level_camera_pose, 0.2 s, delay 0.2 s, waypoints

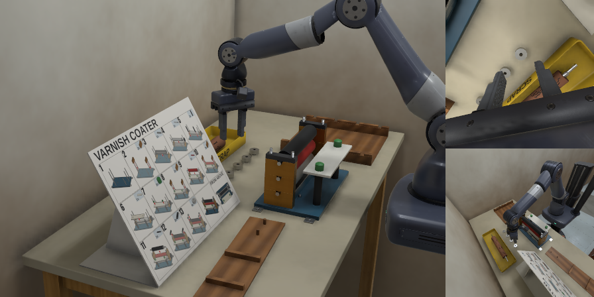R 34 573 1568, 0 100 -1, -85 -1 -53, 46. Base. Camera 705, 1 37 93, 100 -2 0
R509643642500600499415499447046 B500500500

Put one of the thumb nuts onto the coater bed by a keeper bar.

R507656644499600500428499431046
